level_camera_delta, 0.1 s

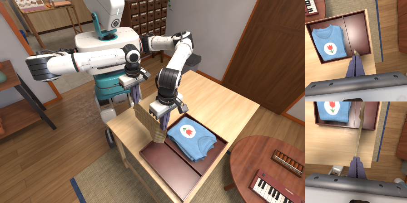R -85 526 516, -1 100 -2, -77 -2 -64, 2. L 52 527 355, -1 100 -2, -77 -2 -64, 2. Base. Camera 1504, 0 72 70, 100 -1 0

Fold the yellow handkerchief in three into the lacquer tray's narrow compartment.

R516499480496499498501 L518499481496498498498 B500500500
